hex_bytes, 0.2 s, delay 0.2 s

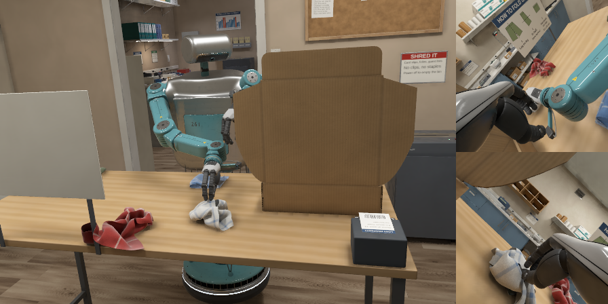R -90 475 1171, -12 81 -57, -16 -59 -79, 5, tips 16 36 124, 21 55 126, 4 57 125. L -4 323 1336, -1 100 0, 59 0 81, 35, tips 15 -22 124, 21 -72 126, 4 -72 125. Base. Camera 536, -2 27 96, 100 7 0

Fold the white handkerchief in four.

800800800800800800FFF80181D8018017D17F78007D5801800800800800800800A4A800800800800800800800800800800800800
